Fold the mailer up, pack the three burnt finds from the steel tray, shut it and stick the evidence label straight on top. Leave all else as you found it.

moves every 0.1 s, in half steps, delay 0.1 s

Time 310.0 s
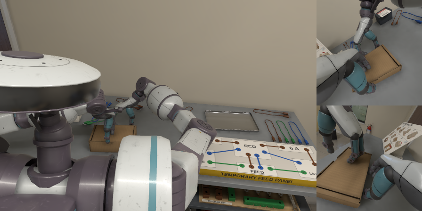C533 R460702518497597474401500511057t522519654i530596654m506596655e542653437 L447693482500599483500483401056t522480653i530404655m506404654e337648431

R517440517 L476454499503500500500
R524426504e518460507 L453442490513500501500
R533418496501502499500 L434436485521502501500
R547426484503514497500 L415440486523504500500e414462445
R558446476504528496500 L402458490517506500500e405466431
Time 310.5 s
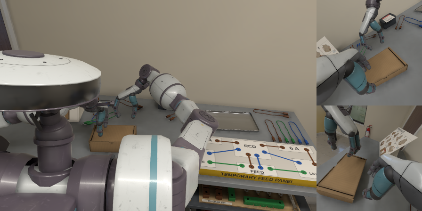C533 R466684521497597475401500512057t522519654i530596654m506596655e550645437 L435679480500600494499494400056t522480653i530404655m506404654e323640423

R572462467508540494500 L394482499510512499500e401472415
R582474460511550492500 L388506504503518500500e404476404
R588482457513554493500 L385516507500520500500e409476398
R585478457513554493500 L383516507500520500500e419472397
R583484456513554493500 L381522506499520499500e428472397
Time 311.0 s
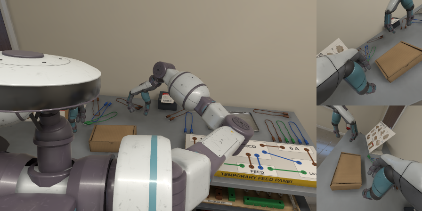C533 R485676513496599485412503548057t522519654i530596654m506596655e576643422 L409677481500600500487500401056t522480653i530404655m506404654e302634404

R582480457513554493500 L388520507499520499500
R582484457513554493500 L429514506500512500500
R578484462511550492500
R551490477507530496500 L501500501
R518498493501510499500 L503500503
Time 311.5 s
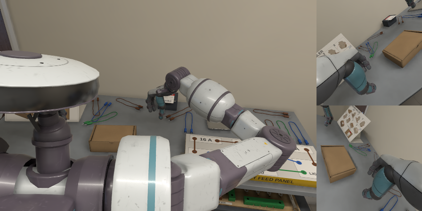C533 R508670501500600500449500586057t522519654i530596654m506596655e600637397 L387681482500600500474500404056t522480653i530404655m506404654e290629385

hold
hold
hold
hold
L503498497
